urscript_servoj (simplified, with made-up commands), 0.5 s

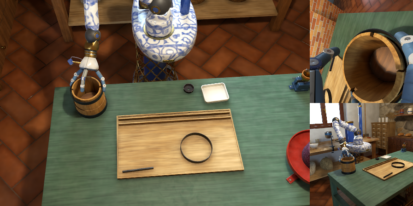R joints 113 55 51 129 -33 -13 141, 369 -374 153, 74 -20 -64, -62 15 -77, 136, tips 0 -58 149, 82 25 141, -80 24 142. Torso joints 582. Base. Camera 1311 -118 1442, -54 4 -84, 8 100 0
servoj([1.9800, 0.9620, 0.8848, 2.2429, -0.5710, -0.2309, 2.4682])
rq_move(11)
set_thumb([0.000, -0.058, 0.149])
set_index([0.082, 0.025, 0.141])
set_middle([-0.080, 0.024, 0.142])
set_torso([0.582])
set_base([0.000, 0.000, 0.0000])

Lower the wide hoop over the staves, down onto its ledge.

servoj([2.0024, 1.0032, 0.8906, 2.2463, -0.5954, -0.2446, 2.4564])
rq_move(38)
set_index([0.035, 0.020, 0.148])
set_middle([-0.032, 0.019, 0.148])
set_base([0.000, 0.000, 0.0001])
